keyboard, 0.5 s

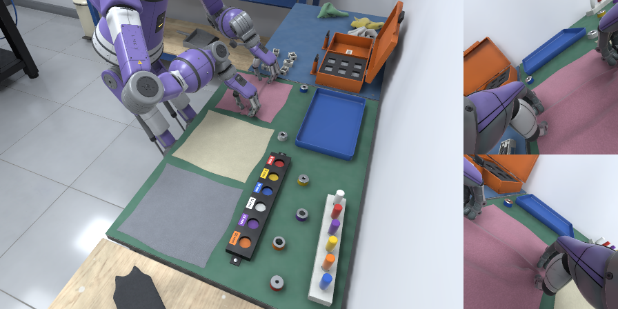R 47 718 900, 0 100 0, 92 0 -39, 19, tips 16 37 120, 21 68 124, 4 75 124, -12 75 122. L 124 718 1082, 0 100 0, -92 0 39, 22, tips 16 -35 121, 21 -72 124, 4 -72 124, -12 -75 122. Base. Camera 731, 0 73 68, 100 0 0

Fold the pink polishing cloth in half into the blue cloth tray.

R> z5 thumb -2 -22 8 index 0 9 3 middle 0 2 2 ring 0 -2 0 L> z18 thumb -2 25 7 index 0 -13 4 middle 0 -7 3 ring 0 -1 0
